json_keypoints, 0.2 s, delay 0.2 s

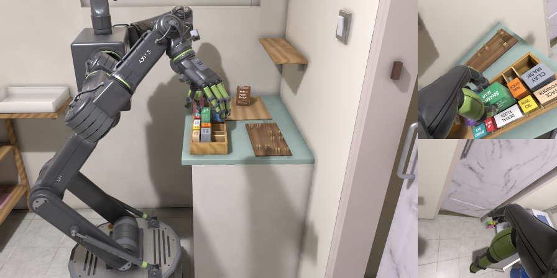R 318 -444 343, -1 -1 -100, 79 -62 0, 96, tips 15 -12 123, 21 106 124, 4 106 125, -13 107 122, -28 104 102. L 388 53 130, -1 3 -100, -98 18 2, 32, tips 17 -23 124, 21 -70 125, 5 -70 126, -10 -40 66, -22 -39 59. Base. Camera 187 -1338 708, 13 88 -45, 99 -15 0
{"right": {"points": [318.8, -443.4, 463.1, 272.5, -408.3, 343.2, 363.9, -479.7, 343.1], "thumb": [15.0, -12.0, 123.1], "index": [21.1, 105.6, 124.2], "middle": [4.0, 106.3, 125.3], "ring": [-12.5, 106.7, 121.6], "little": [-28.1, 104.4, 102.2]}, "left": {"points": [389.5, 49.4, 250.0, 362.3, 57.9, 130.5, 413.8, 48.4, 129.6], "thumb": [16.6, -22.8, 124.4], "index": [20.6, -70.4, 125.2], "middle": [4.6, -70.1, 125.8], "ring": [-9.9, -40.1, 65.8], "little": [-21.5, -39.4, 59.5]}, "base": [0.0, 0.0, 0.000]}

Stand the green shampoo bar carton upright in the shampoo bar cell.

{"right": {"points": [319.1, -443.2, 463.1, 272.8, -408.1, 343.2, 364.2, -479.5, 343.0], "thumb": [14.9, -12.0, 123.1]}, "left": {"points": [390.0, 49.0, 241.0, 370.1, 56.2, 121.4, 406.9, 49.4, 120.7], "thumb": [16.3, -33.4, 122.4], "index": [20.1, -65.4, 124.3], "middle": [4.8, -65.5, 124.4], "ring": [-9.9, -40.1, 65.6], "little": [-21.3, -38.8, 59.1]}, "base": [0.0, 0.2, 0.000]}
